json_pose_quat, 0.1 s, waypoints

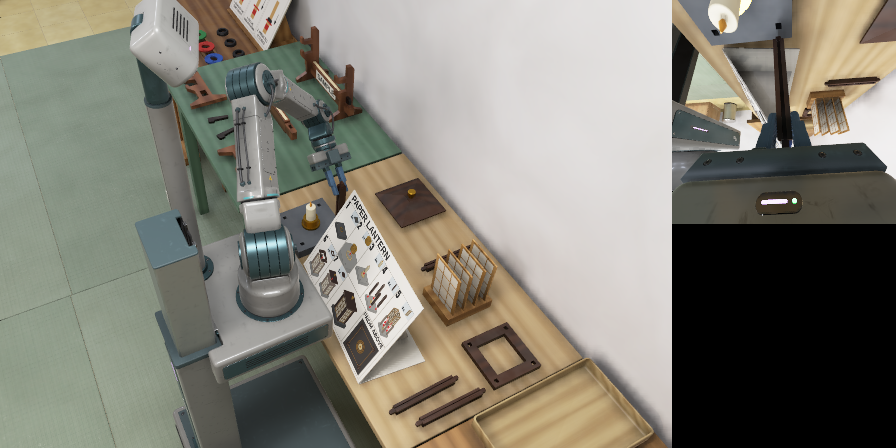R 387 259 212, 2 -71 -71, 100 3 0, 19. Base. Camera -248 -878 1498, 32 59 -74, 89 -46 2
{"arm": {"position": [0.387, 0.259, 0.212], "rotation": [0.272, 0.644, 0.663, -0.268], "gripper": 0.019}, "base": [0.000, 0.000, 0.000]}

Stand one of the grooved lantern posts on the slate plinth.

{"arm": {"position": [0.387, 0.262, 0.210], "gripper": 0.000}, "base": [0.000, 0.000, -0.001]}
